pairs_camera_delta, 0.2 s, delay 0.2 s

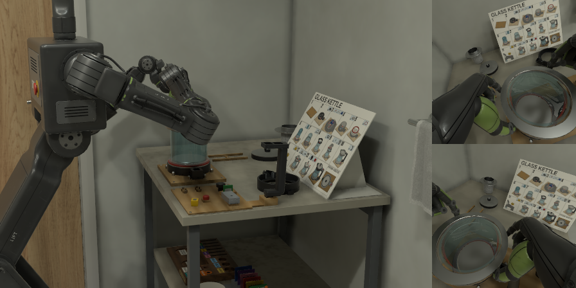R -69 -67 2088, -15 79 60, 95 -6 32, 51, tips 8 2 124, 12 91 125, 6 45 63, -10 43 56, -22 42 51. L -117 -99 2219, 10 99 -14, -95 6 -31, 47, tips 10 -5 124, 12 -90 125, 6 -45 63, -10 -43 56, -22 -42 51. Base. Camera 623, 0 -97 -24

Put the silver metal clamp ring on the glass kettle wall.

R: position x=-3 y=+6 z=+5 rotation rx=+0.5 ry=-0.5 rz=-0.1 grip=-15 thumb thumb_x=+7 thumb_y=+11 thumb_z=+1 index index_x=+3 index_y=-10 index_z=+1 middle middle_x=+0 middle_y=+0 middle_z=+0 ring ring_x=+0 ring_y=+0 ring_z=+0 little little_x=+1 little_y=-1 little_z=+0 | L: position x=+0 y=+8 z=-3 rotation rx=-0.4 ry=+0.8 rz=+0.1 grip=-15 thumb thumb_x=+5 thumb_y=-8 thumb_z=+1 index index_x=+3 index_y=+9 index_z=+1 middle middle_x=+0 middle_y=+0 middle_z=+0 ring ring_x=+0 ring_y=+0 ring_z=+0 little little_x=+1 little_y=+1 little_z=+1 | base forward=+0 left=+0 turn_left=+0.0
